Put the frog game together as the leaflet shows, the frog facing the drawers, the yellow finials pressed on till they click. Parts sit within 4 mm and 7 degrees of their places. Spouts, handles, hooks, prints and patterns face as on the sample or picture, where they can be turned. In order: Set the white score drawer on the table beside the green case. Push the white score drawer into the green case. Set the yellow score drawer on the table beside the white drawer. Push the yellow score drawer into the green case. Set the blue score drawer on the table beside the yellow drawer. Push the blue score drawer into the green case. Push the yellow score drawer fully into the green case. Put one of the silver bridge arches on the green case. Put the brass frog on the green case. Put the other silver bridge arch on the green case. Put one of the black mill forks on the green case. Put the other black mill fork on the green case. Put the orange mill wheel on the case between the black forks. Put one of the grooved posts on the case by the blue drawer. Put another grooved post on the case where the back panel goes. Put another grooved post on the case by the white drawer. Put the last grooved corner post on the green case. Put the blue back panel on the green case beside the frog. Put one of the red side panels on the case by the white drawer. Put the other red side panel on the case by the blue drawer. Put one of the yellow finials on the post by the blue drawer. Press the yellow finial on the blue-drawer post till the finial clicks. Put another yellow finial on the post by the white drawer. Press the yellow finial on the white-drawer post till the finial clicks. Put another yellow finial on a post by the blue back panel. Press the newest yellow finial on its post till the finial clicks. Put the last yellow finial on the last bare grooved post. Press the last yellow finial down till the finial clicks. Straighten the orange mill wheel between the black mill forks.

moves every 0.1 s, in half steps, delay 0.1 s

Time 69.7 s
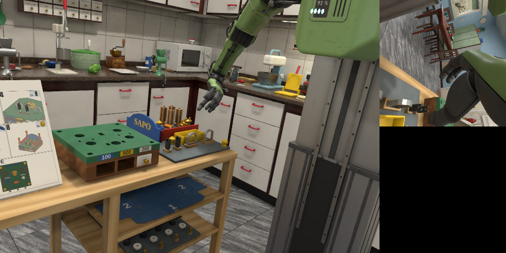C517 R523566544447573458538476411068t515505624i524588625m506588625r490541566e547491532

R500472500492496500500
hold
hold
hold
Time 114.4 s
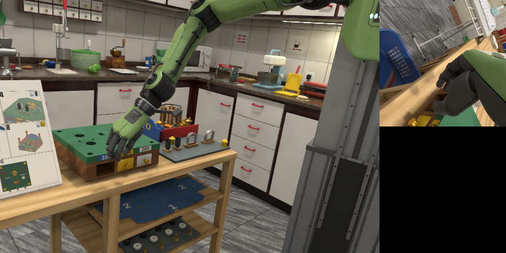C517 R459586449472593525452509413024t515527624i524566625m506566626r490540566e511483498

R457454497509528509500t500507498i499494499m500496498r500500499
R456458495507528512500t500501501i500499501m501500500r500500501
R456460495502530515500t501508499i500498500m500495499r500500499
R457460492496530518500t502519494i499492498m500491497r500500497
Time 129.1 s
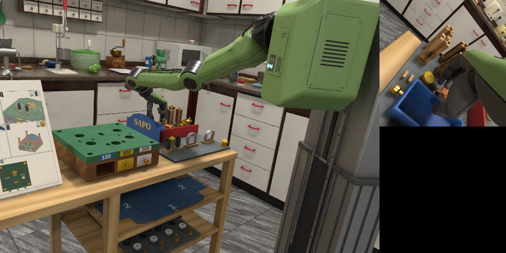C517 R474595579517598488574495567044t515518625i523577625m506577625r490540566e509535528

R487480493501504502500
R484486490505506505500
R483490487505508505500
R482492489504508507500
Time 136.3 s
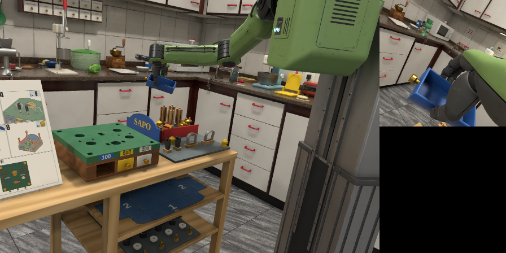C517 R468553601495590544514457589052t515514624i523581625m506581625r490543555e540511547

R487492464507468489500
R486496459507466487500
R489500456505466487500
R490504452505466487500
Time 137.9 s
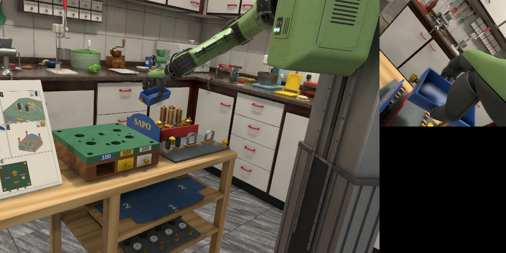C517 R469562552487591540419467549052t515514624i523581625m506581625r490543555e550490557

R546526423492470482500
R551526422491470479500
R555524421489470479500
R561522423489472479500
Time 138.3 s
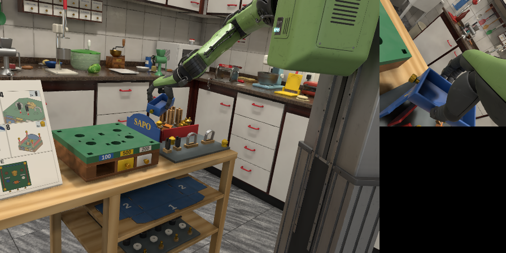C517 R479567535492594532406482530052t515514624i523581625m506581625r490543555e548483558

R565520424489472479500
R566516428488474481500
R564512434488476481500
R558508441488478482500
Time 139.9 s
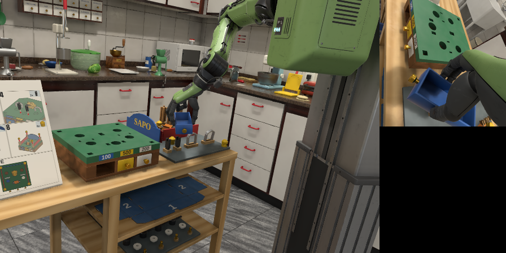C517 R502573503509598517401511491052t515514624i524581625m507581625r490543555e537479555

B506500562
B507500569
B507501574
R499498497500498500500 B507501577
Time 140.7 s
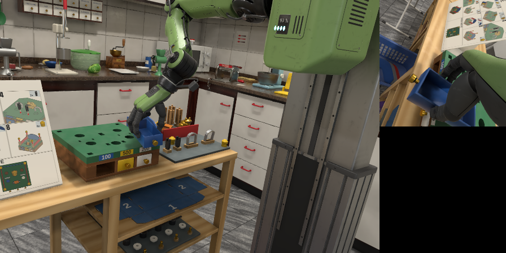C517 R476572461501598519413511451052t515514624i524581625m507581625r490543555e486478524

B506500559
B505500549
B504500539
R501500502 B503500527
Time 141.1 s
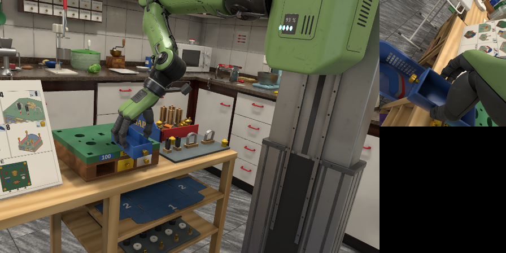C517 R470573441498598520424511436052t515514624i524581625m507581625r490543555e469478504

B501500514
hold
R502498503
hold
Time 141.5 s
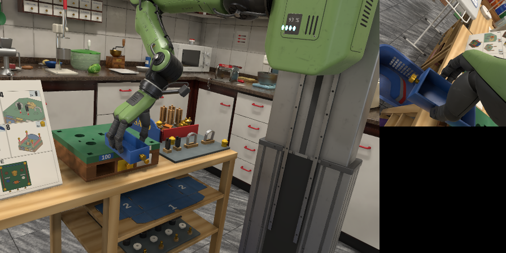C517 R469573435497598520427511432052t515514624i524581625m507581625r490543555e466478498

hold
hold
hold
R500496500
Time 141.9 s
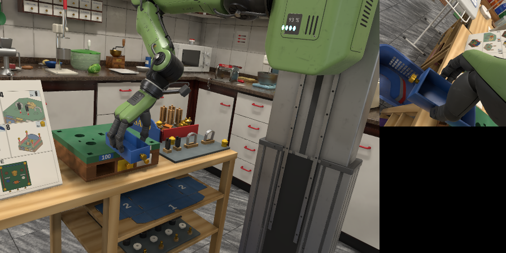C517 R470573435497598519427511433052t515514624i524581625m507581625r490543555e466479499

R500494500
Rt505538489
hold
hold
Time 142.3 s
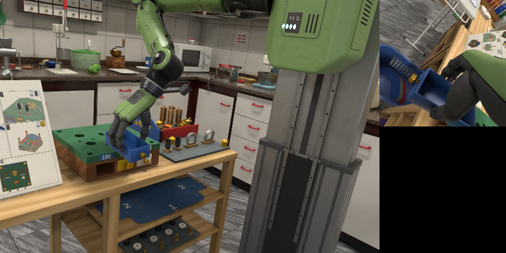C517 R469572435497598519427511433052t515514624i524581625m507581625r490543555e466478499

R495500506502500506500
R490502510503498508500
R495506506
R498510501497498500500
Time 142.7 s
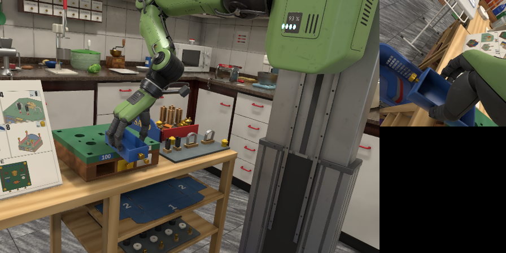C517 R468572436494598521427509433052t517514624i524581625m507581625r490543555e470481502

R499514498496500498500
R497514500496500498500
R494512502497500500500
R494512502497500502500t502538489
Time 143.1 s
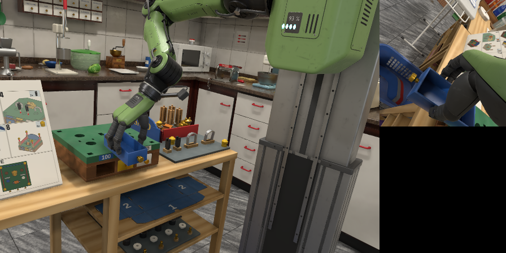C517 R468575437494598519427509432052t517514624i524581625m507581625r490543555e474485506

R496514498494500499500
R500516497492500493500
R497516500494498499500
R494518499498498504500e550546525
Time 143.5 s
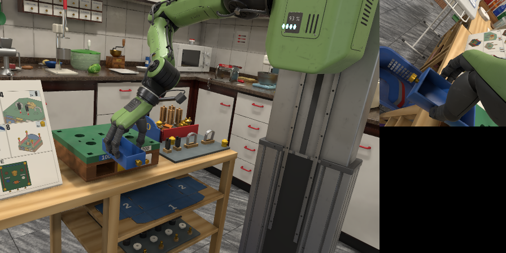C517 R467578436496599515427507432052t516514624i524581625m507581625r490543555e478489509

R499514498494500499500e519520509
R499512496490500493500
R496514495493498498500
R497518500499498506500
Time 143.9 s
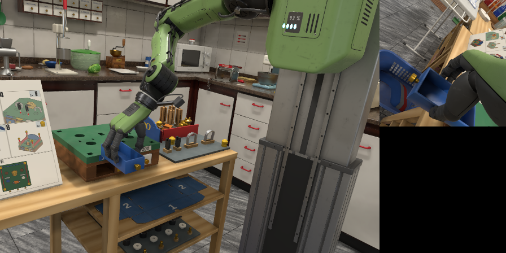C517 R466581436497599510428505431052t516514624i524581625m507581625r490543555e483493511

R500512500496500501500
R500506500492502493500
R497510500495498496500
R497520500500496503500
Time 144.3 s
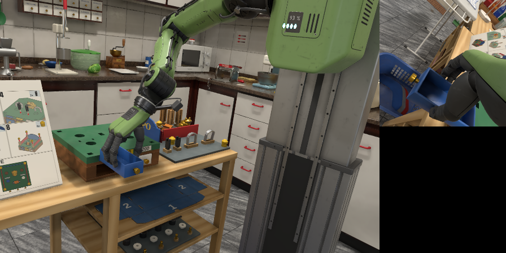C517 R466584436498600507428503430052t516514624i524581625m507581625r490543555e487496513

R504524505497492502500
R509526506492488496500
R508524507490488493500
R504520505490492493500
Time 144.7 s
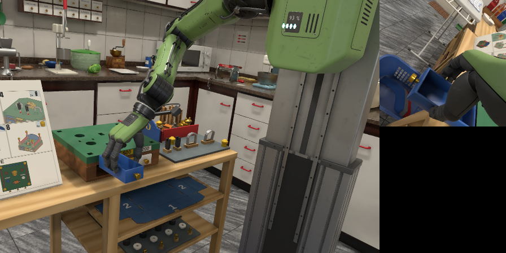C517 R466589436498600504433501426052t516514624i524581625m507581625r490543555e492500515

R502514503490494493500
R502508503492496493500
Rt501538489
hold
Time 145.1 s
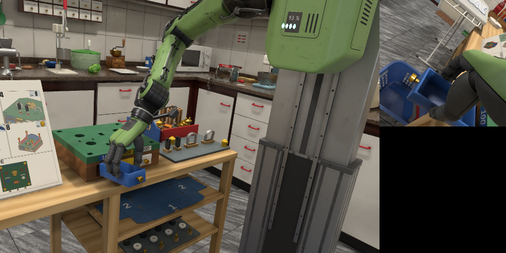C517 R467593437503600497436499423052t516514624i524581625m507581625r490543555e492499515

R502500499500500500500
hold
R500502500
R499506498e500508500
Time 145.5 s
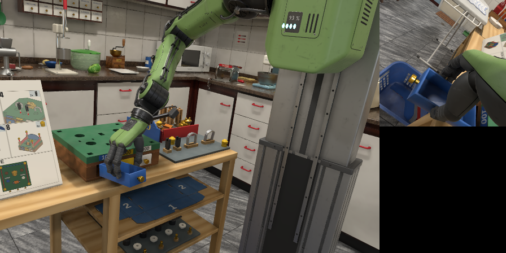C517 R467593437504600496437499423052t514514624i524581625m507581625r490543555e492499515

R499514498e497514500
R500514497e499516498
R500508500
Rt504538489
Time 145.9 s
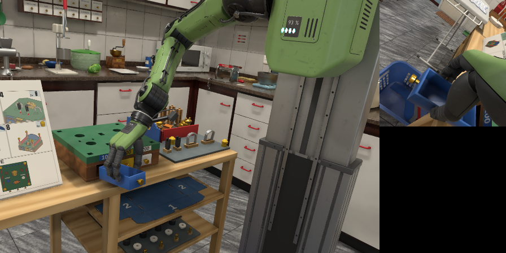C517 R467595437504600496436499423052t514514624i524581625m507581625r490543555e492501515

hold
hold
R498502501
R495502504501502502500
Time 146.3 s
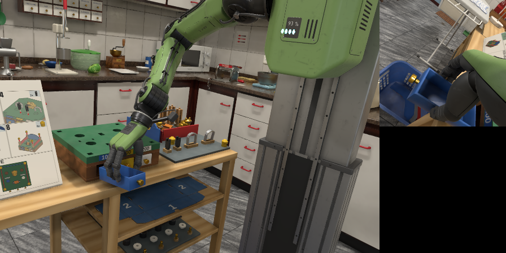C517 R467595437504600496436499423052t515514624i524581625m507581625r490543555e492501515

R492502503
R494502505502502503500
R496502505505502504500
R501500504508502504500
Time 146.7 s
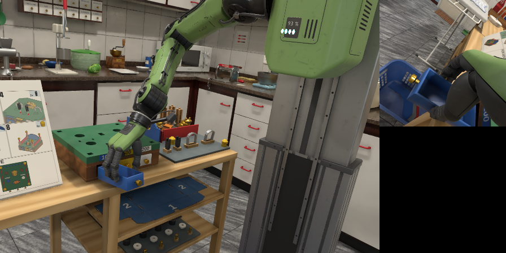C517 R466596438502600497436500424052t515514624i524581625m507581625r490543555e492502515

R503498500505502504500
R501500502
R495502504
R492502506501502502500
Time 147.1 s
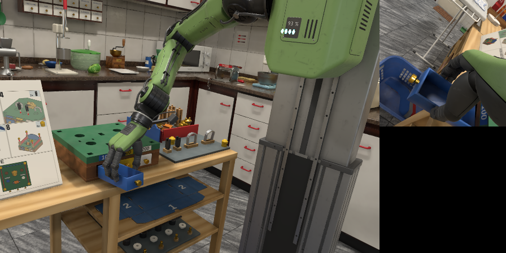C517 R466596439500600501435501424052t514514624i524581625m507581625r490543555e493503515

hold
Rt505538489i497480496m499480494
R500500503
hold
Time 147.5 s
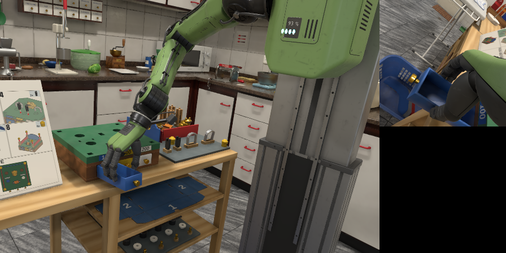C517 R465596439500600501434501425052t515514624i524581625m507581625r490543555e493503515

hold
R504500499499500498500
R509498496495498496500
R513496491494498495500
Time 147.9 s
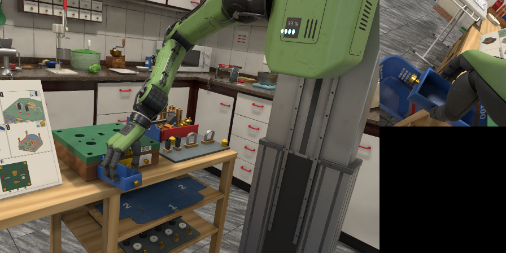C517 R465596439500600500435500424052t515514624i523581625m506581625r490543555e493503515

R512494489492498493500
R509496491495498496500
hold
hold
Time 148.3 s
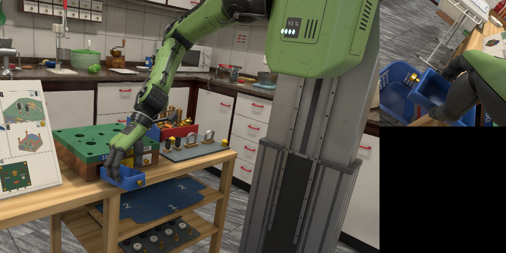C517 R467596437503600496436499423052t517514624i523581625m506581625r490543555e492502515

R500498500
hold
Rt502538489i499480497m500481495
R500500500500498500500
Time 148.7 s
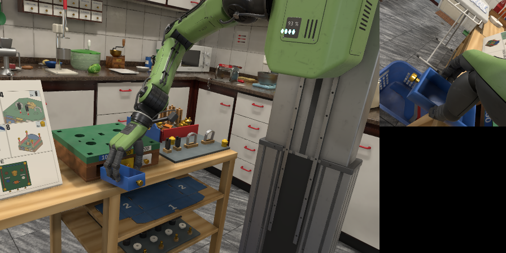C517 R467596437504600496436499423052t517514624i523581625m506581625r490543555e492502515

R497498502499494498500
R494498505498490497500
R491500504499492498500
R492502506501498502500
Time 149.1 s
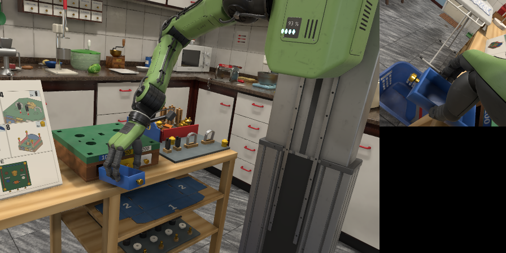C517 R466595438505600495440499420052t516514624i523581625m506581625r490543555e489499514

R499502506505502504500t501538489
R504500505506502505500
R503498500505502504500
R500500500502502503500
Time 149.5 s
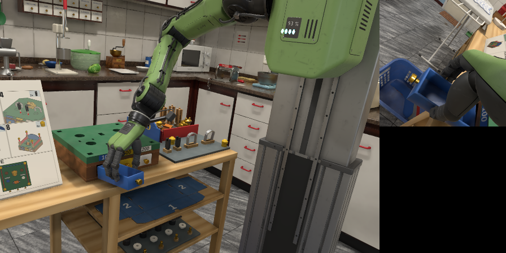C517 R466596439503600499440501420052t515514624i523581625m506581625r490543555e489499514

R495502504
R494502505501500502500
R495500504
hold
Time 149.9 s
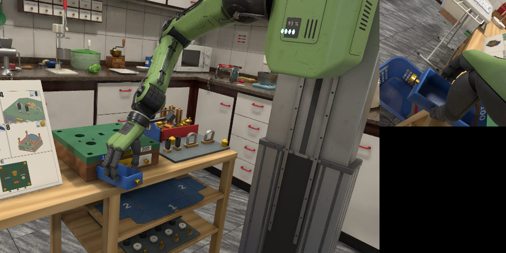C517 R465596440502600500439501421052t515514624i523581625m507581625r490543555e489500514

hold
R491502501502506503500
R484506505505510506500
R479508508506512508500
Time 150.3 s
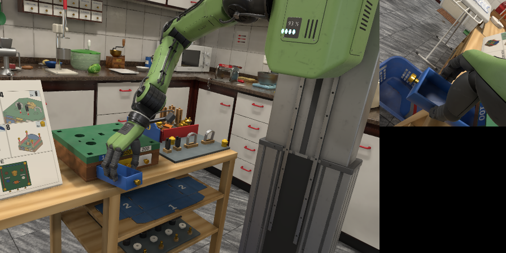C517 R464596439500600500437501422052t516514624i524581625m507581625r490543555e490500514

R474510512506512508500
R473512514507510507500
R477512516507510507500
R481508514
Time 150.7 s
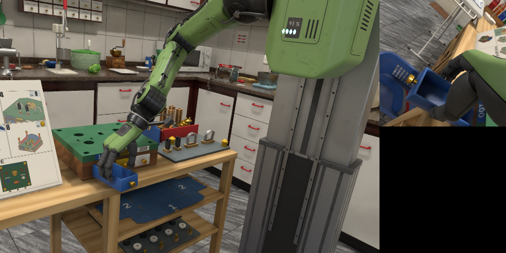C517 R461598441495600504433500426052t516514624i524580625m508581625r490543555e494505515

R484506512504506502500
hold
hold
hold
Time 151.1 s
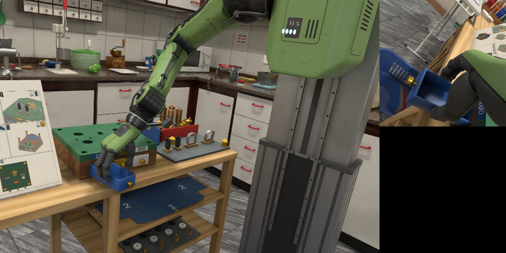C517 R459598442494600506431500427052t514514624i524580625m508582625r490543555e495506515

hold
Rt506538489i498481497m497479494
Rt506536490i498482497m498480494
R498502504500502500500t503518497i499491499m499490498
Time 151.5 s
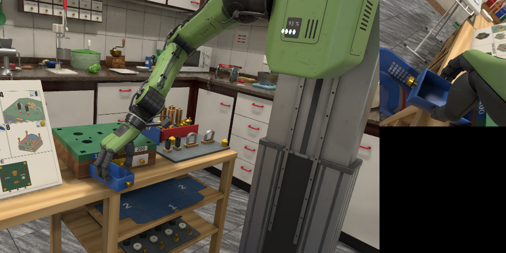C517 R459598442494600506431500428052t513514624i524580625m508582625r490543555e495506515

R501500502500500500500t499500500i499500500m501500500
R503500500t499499500i500502500m500502500
R503500500499500498500t500498500i500503500m500503500
Rt500497500i500504500m500503500
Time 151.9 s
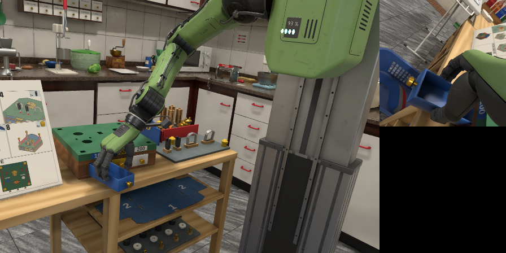C517 R459598442494600506431500427056t513512624i524582625m508584625r490543555e495506515

R502498499500500500500t501490499i500508500m500508500r500499503
Rt502492500i500506500m499506500r500497506
Rt502496500i500502500m498502500r500497507
Rm499498500r500498506
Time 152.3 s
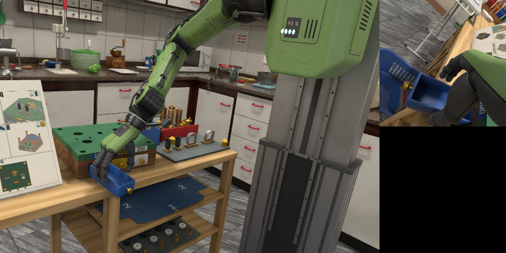C517 R459598442495600506431500427072t514504624i524590625m508591625r490541560e494506515

Rt501502500r500500504
Rm500499500r500500503
R500492500502500499500t500501500
R500480500503500498500
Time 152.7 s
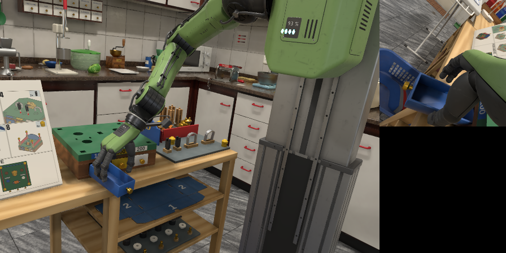C517 R459598442495600506431501427069t515505624i524589625m507589625r490540565e494506515

R496472495507500500500
R491470491511500505500
R488478487511498512500
R487488479509496519500
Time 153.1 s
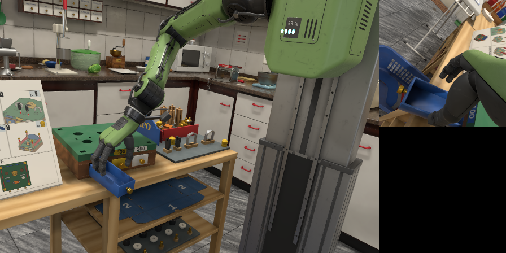C517 R458592441493599512432504427069t515505624i524589625m507589625r490540566e487500513

R491498474507496520500
R495502466507494517500
R499504458508492514500
R502506452508492511500
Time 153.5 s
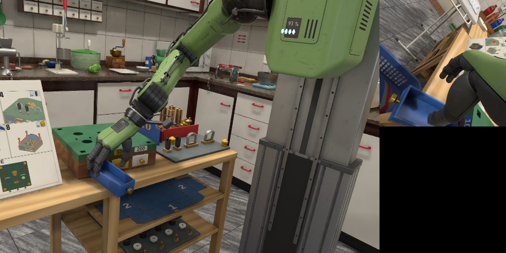C517 R456592435479596517434499425069t515505624i524589625m507589625r490540566e498514512

R507508445509492509500
R511508440508490507500
R513506436508486504500
R516504434507486502500
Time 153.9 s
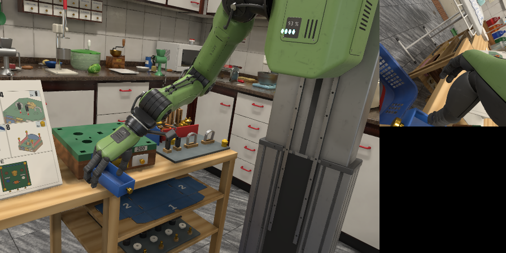C517 R457593423472594521440500420069t515505624i524589625m507589625r490540566e512535502

R515514442504488499500
R509534461502490499500
R506546481
R504548495499498498500
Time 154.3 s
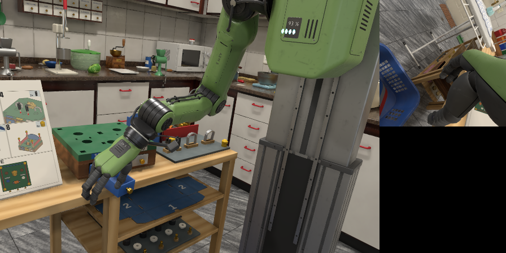C517 R459598413471593521446502416069t515505624i524589625m507589625r490540566e522547488

R496534508
R486512522498502501500
R479498535500504503500
R472494543498504504500
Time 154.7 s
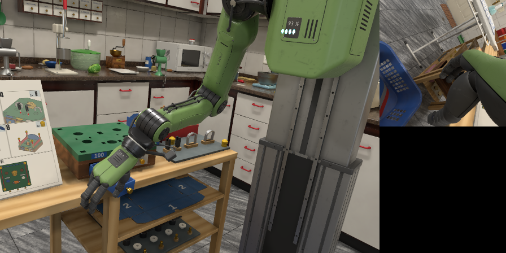C517 R458604415471593521446502416069t515505624i524589625m507589625r490540566e523547487

R471492548498502504500
R469490550496500505500
R469490550496498505500
R469492550495494504500
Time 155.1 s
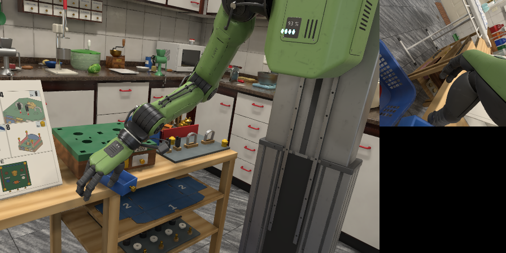C517 R451602426468593519445498417068t515506624i524589625m507589625r490540566e515539498

R473492544494490502500
R478494538496488501500
R482496533497488500500
R483502535499488498500t496495500
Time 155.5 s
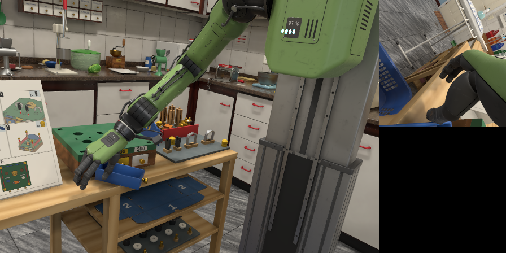C517 R446600433465593512451493413062t520512625i524589625m507589625r490540566e504525508

R483506535498490497500t493490500
R485510533500492497500t491485499
R487514529502494499500t489480499
R492516526t488473498
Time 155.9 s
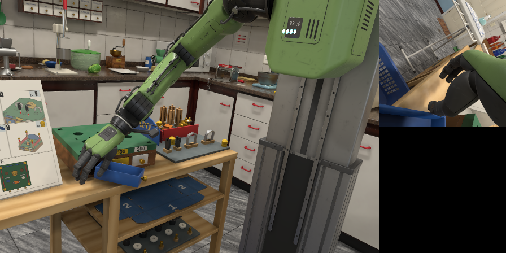C517 R444598436466594509457493410051t521523625i524589625m507589625r490540566e497515511

Rt487469497
R495514521t488466496
Rt488465495
Rt488464494
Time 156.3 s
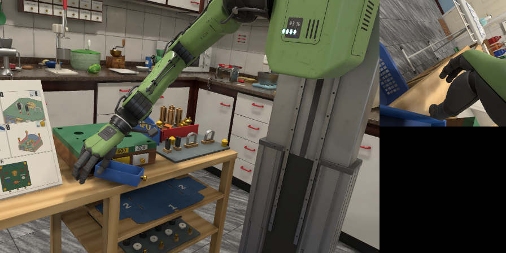C517 R444598437466594509457493410058t517516625i524589625m507589625r490540566e496514511

Rt489468493
Rt490472493
Rt490476493
Rt492481494
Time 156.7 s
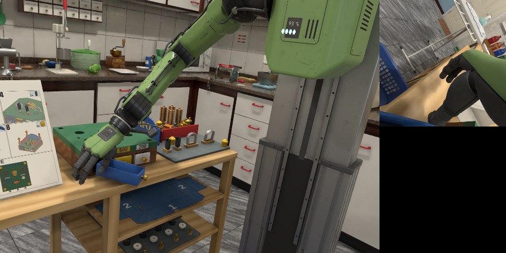C517 R444598437466594509457493410067t514507625i524589625m507589625r490540566e496514511

Rt493485495
Rt494489496
Rt495489496
Rt496488497
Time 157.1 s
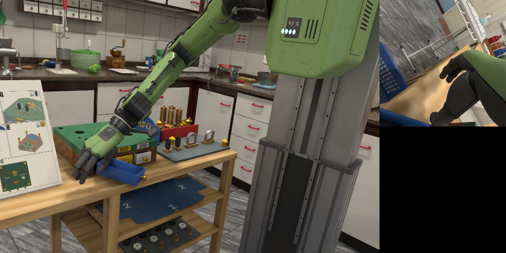C517 R444599438466594509457493410065t512508623i524589625m507589625r490540566e496514511

Rt498487498
Rt499487498
Rt500488498
Rt501488498
